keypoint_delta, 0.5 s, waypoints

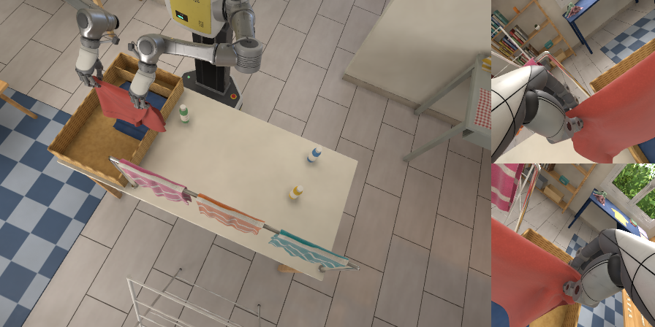R -489 1046 716, -1 100 -2, -39 -2 -92, 3, tips 18 43 133, 25 63 135, 7 63 135, -11 59 132. L -306 1046 638, -1 100 -2, 39 2 92, 4, tips 18 -44 132, 25 -64 135, 6 -65 135, -11 -61 132. Base. Camera 2218, 10 93 34, 99 -10 0

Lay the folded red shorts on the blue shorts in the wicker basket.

R501499501497501495501501503t503527487i496482493m499491496r500499500 L501499500498501496501501504t502475488i498515493m500509496r500501499 B497400500
